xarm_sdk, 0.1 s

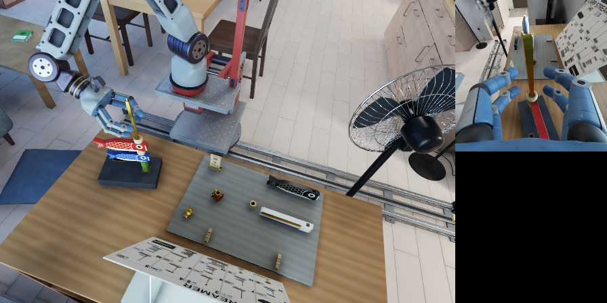R 783 22 272, 1 87 -50, 100 -2 -2, 41, tips 19 -29 147, 18 28 147, -18 29 146, -18 -28 146. Base. Camera 1245 404 854, -62 -12 -78, -30 95 9
arm.set_servo_cartesian([783.0, 22.2, 271.7, -178.1, -60.1, 87.4])
arm.set_gripper_position(276)
arm.move_thumb(18.5, -28.9, 146.6)
arm.move_index(18.4, 28.1, 146.6)
arm.move_middle(-18.4, 28.7, 146.3)
arm.move_ring(-18.4, -28.1, 146.4)
base.move(0.0, 0.0, 0.0)

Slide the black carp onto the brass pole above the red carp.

arm.set_servo_cartesian([784.0, 51.6, 314.4, -178.6, -58.5, 87.8])
arm.set_gripper_position(274)
arm.move_thumb(18.5, -29.4, 146.5)
arm.move_index(18.4, 27.8, 146.6)
arm.move_middle(-18.4, 28.1, 145.9)
arm.move_ring(-18.4, -27.7, 146.5)
base.move(0.0, 0.2, 0.0)
